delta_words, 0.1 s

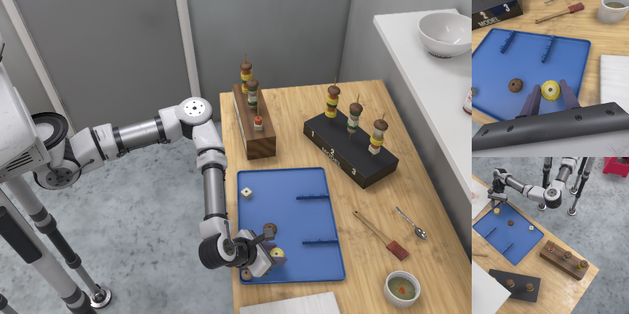R 54 985 548, 61 71 35, 50 0 -87, 37. Base. Camera 1044, -4 74 67, 100 5 0

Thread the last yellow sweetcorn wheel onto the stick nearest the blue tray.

R left 7 up 32 away 41 cw 2 close 4 B500500500
